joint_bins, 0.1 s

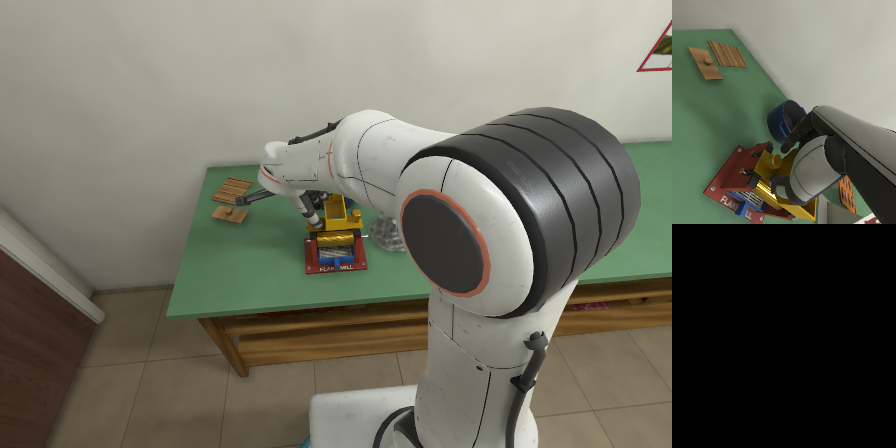R joints -26 8 117 -62 41 47, 595 150 171, 0 -27 -96, 100 1 0, 27, tips 21 33 176, 22 101 178, 9 62 105, -14 57 94, -31 55 85. Torso joints 502. Base. Head -5 48. Camera 19 150 767, 67 -6 -74, -9 -100 0

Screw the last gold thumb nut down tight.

127 130 125 127 130 128 30 128 128 128 128 128 128 128 128 128 128 128 128 128 128 128 128 128 128 128 128 128
